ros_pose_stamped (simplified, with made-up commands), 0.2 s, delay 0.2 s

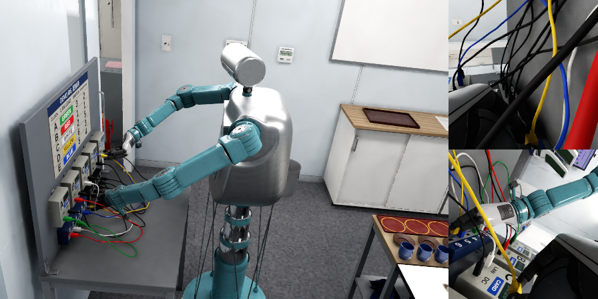R 599 -25 252, 88 36 -31, -38 93 0, 3, tips 16 35 124, 16 60 125, 7 45 62. L 621 97 67, 75 0 -67, 0 100 0, 3, tips 15 -35 125, 15 -60 126, 7 -45 63. Base. Camera 166 1502 1138, -4 -89 -46, -99 -1 10
right_pose: {position: {x: 0.5993, y: -0.0248, z: 0.2523}, orientation: {x: -0.155, y: 0.795, z: 0.112, w: 0.576}}
right_gripper: {position: 0.0027}
right_thumb: {thumb_x: 0.0160, thumb_y: 0.0350, thumb_z: 0.1242}
right_index: {index_x: 0.0158, index_y: 0.0605, index_z: 0.1252}
right_middle: {middle_x: 0.0070, middle_y: 0.0448, middle_z: 0.0623}
left_pose: {position: {x: 0.6208, y: 0.0974, z: 0.0672}, orientation: {x: -0.002, y: 0.913, z: 0.001, w: 0.408}}
left_gripper: {position: 0.0029}
left_thumb: {thumb_x: 0.0146, thumb_y: -0.0347, thumb_z: 0.1246}
left_index: {index_x: 0.0154, index_y: -0.0599, index_z: 0.1262}
left_middle: {middle_x: 0.0068, middle_y: -0.0453, middle_z: 0.0628}
base: {forward: 0.0000, left: 0.0000, turn_left: 0.000}

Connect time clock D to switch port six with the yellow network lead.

right_pose: {position: {x: 0.5992, y: -0.0247, z: 0.2519}, orientation: {x: -0.155, y: 0.795, z: 0.112, w: 0.575}}
right_gripper: {position: 0.0000}
right_thumb: {thumb_x: 0.0169, thumb_y: 0.0419, thumb_z: 0.1220}
right_index: {index_x: 0.0169, index_y: 0.0535, index_z: 0.1231}
right_middle: {middle_x: 0.0069, middle_y: 0.0449, middle_z: 0.0622}
left_pose: {position: {x: 0.6238, y: 0.0978, z: 0.0657}, orientation: {x: -0.003, y: 0.918, z: -0.014, w: 0.396}}
left_gripper: {position: 0.0000}
left_thumb: {thumb_x: 0.0157, thumb_y: -0.0433, thumb_z: 0.1222}
left_index: {index_x: 0.0166, index_y: -0.0505, index_z: 0.1236}
left_middle: {middle_x: 0.0068, middle_y: -0.0454, middle_z: 0.0628}
